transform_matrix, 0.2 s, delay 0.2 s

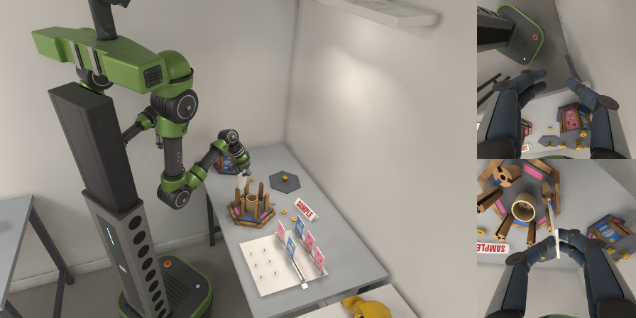R 406 -277 1067, 27 12 -96, 6 99 14, 0, tips 0 -8 145, 12 7 146, -12 7 146. L 350 220 1068, 0 0 -100, 87 50 0, 29, tips 0 24 145, 12 -23 147, -12 -23 147. Base. Camera -539 -930 2020, 65 47 -60, 59 -81 1
right matrix: -0.961 0.062 0.270 0.406 0.098 0.988 0.120 -0.277 -0.259 0.142 -0.955 1.067; gripper: 0.000; thumb: 0.000 -0.008 0.145; index: 0.012 0.007 0.146; middle: -0.012 0.007 0.146
left matrix: -0.496 0.868 0.002 0.350 0.868 0.496 -0.002 0.220 -0.003 0.001 -1.000 1.068; gripper: 0.029; thumb: 0.000 0.024 0.145; index: 0.012 -0.023 0.147; middle: -0.012 -0.023 0.147
base: 0.000 0.000 0.000

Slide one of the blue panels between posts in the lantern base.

right matrix: -0.962 0.055 0.268 0.405 0.090 0.988 0.122 -0.277 -0.258 0.142 -0.956 0.996; thumb: 0.000 0.009 0.136; index: 0.012 -0.010 0.137; middle: -0.012 -0.009 0.137
left thumb: 0.000 0.023 0.145
